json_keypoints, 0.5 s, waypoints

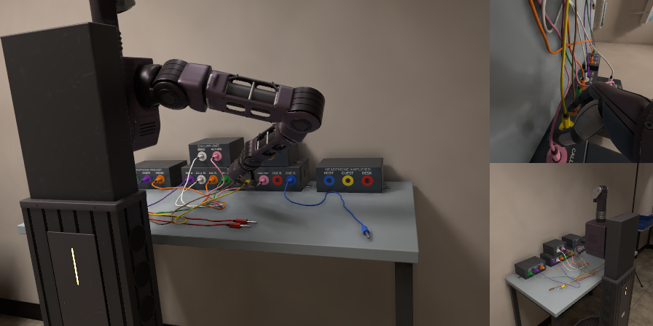R 417 -186 45, 77 -4 -64, 5 100 0, 33, tips 22 1 104, 13 56 105, 6 37 62, -8 34 55, -18 33 50. Base. Camera -799 -665 363, 91 36 -19, 35 -93 -8
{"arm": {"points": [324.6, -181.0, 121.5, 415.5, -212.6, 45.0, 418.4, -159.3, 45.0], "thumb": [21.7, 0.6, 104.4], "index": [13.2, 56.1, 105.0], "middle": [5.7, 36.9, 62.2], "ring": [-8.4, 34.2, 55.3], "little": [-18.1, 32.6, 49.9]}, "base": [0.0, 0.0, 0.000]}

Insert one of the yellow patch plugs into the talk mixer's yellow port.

{"arm": {"points": [317.5, -187.1, 120.8, 410.6, -202.4, 45.2, 410.6, -172.2, 45.2], "thumb": [12.4, 24.3, 104.5], "index": [13.1, 54.6, 105.0], "middle": [5.6, 36.9, 62.2], "ring": [-8.5, 34.1, 54.5], "little": [-18.2, 32.7, 49.6]}}
